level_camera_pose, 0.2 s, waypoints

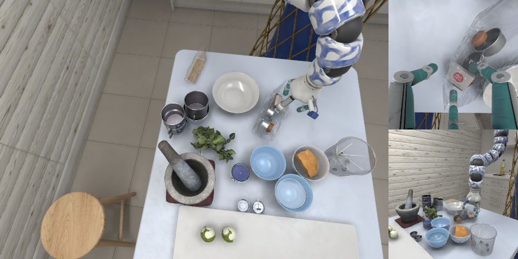R 319 692 352, -9 100 4, -88 -10 46, 70, tips 0 -43 147, 37 22 147, -37 22 146. Camera 761, -2 94 35, 100 2 0
R580673338491600504412490546070t500500500i500500500m500500500

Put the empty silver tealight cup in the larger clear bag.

R578670339491600504411490546069i499500500m500501500
